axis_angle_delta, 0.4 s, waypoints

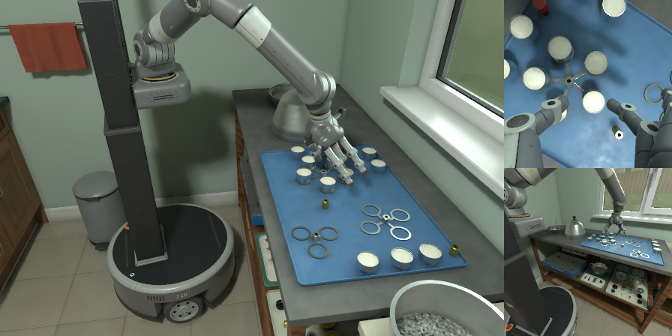R 519 -483 879, 27 9 -96, 33 -94 1, 63, tips 0 -44 176, 30 117 163, 0 42 178, -30 117 163. Base. Camera -8 -1380 1508, 25 81 -54, 95 -30 -2

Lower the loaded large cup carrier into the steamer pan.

position: 1.8 4.5 -1.0; rotation: 0.33 -0.63 0.71 15.3; gripper: 6.5; thumb: 0.0 -0.1 0.0; index: 0.0 0.7 -0.6; middle: 0.0 0.0 0.0; ring: 0.0 0.7 -0.6
base: 0.0 0.0 0.0
